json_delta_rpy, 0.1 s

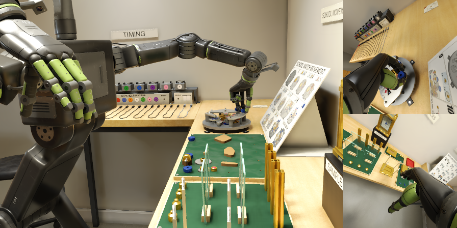R 350 -458 254, 0 0 -100, 100 0 0, 96, tips 15 -12 123, 21 106 124, 4 106 125, -13 107 122, -28 104 102. L 490 479 66, 0 -1 -100, 67 -74 1, 17, tips 16 -30 124, 24 -61 126, 6 -62 125, -10 -40 64, -21 -40 58. Base. Camera 683 -835 344, -36 91 -21, 93 35 -5

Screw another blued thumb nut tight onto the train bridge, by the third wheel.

{"left": {"rotation": {"roll": -0.1, "pitch": -0.1, "yaw": -11.3}, "grip": 0.02, "ring": {"ring_x": 0.0, "ring_y": 0.0, "ring_z": -1.2}}}
